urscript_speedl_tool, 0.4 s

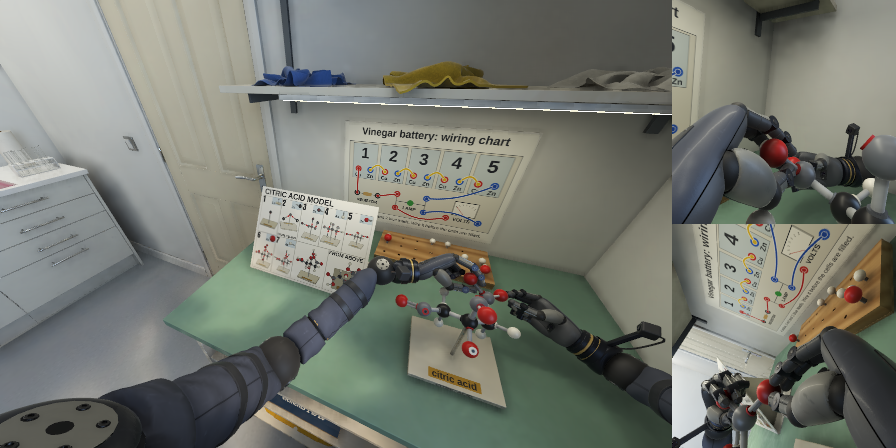R 433 459 358, -95 -23 19, 17 10 98, 6, tips 15 37 125, 23 56 126, 7 59 128, -10 40 66, -21 39 60. L 331 422 366, 78 42 -46, -62 61 -50, 3, tips 15 -42 120, 24 -63 124, 5 -57 121, -10 -43 56, -22 -42 51. Base. Head 22 33. Camera 590, 0 55 84, 100 0 0

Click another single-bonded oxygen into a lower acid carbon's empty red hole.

speedl(in_tool([-0.001, 0.003, -0.012, -0.02, -0.03, 0.00]), a=5) # right
rq_move(246) # right
set_thumb([0.000, 0.000, 0.000]) # right
set_index([0.000, 0.000, 0.000]) # right
set_middle([0.000, -0.006, -0.003]) # right
set_ring([0.000, 0.000, 0.000]) # right
set_little([0.000, 0.000, 0.000]) # right
speedl(in_tool([0.000, -0.004, -0.003, 0.00, 0.00, 0.00]), a=5) # left
rq_move(135) # left
set_thumb([0.000, 0.066, 0.010]) # left
set_index([0.000, -0.035, 0.003]) # left
set_middle([0.003, -0.046, 0.009]) # left
set_ring([0.000, 0.005, 0.015]) # left
set_little([0.002, 0.007, 0.014]) # left
set_base([0.000, 0.000, 0.000])
set_head([0.00, 0.00])
